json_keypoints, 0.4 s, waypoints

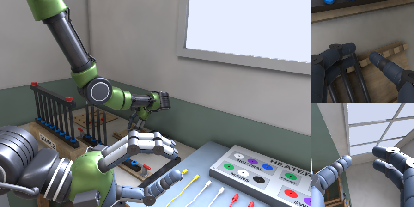R 405 -221 422, 97 0 25, -25 0 97, 30, tips 0 -24 146, 12 23 147, -12 23 147. L 329 545 104, -54 0 -84, -36 90 23, 19, tips 0 19 146, 12 -18 147, -12 -18 147. Base. Camera 357 -504 619, 8 94 -34, 100 -8 3
{"right": {"points": [288.8, -220.3, 392.0, 411.2, -220.6, 398.3, 398.5, -220.6, 446.6], "thumb": [0.0, -24.2, 145.7], "index": [11.5, 22.9, 146.7], "middle": [-11.5, 22.9, 146.7]}, "left": {"points": [394.7, 545.4, 204.9, 322.3, 563.2, 108.9, 336.4, 527.8, 99.7], "thumb": [0.0, 18.6, 145.5], "index": [11.5, -17.8, 147.0], "middle": [-11.5, -17.6, 146.9]}, "base": [0.0, 0.0, 0.000]}

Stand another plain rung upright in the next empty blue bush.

{"right": {"points": [288.6, -220.2, 392.1, 411.0, -220.6, 398.3, 398.4, -220.5, 446.7], "thumb": [0.0, -24.5, 145.8], "index": [11.5, 23.2, 146.8], "middle": [-11.5, 23.2, 146.8]}, "left": {"points": [378.6, 580.9, 202.3, 347.1, 593.4, 85.5, 371.7, 563.7, 82.2], "thumb": [0.0, 18.7, 145.6], "index": [11.5, -17.7, 147.0], "middle": [-11.5, -17.8, 147.0]}}
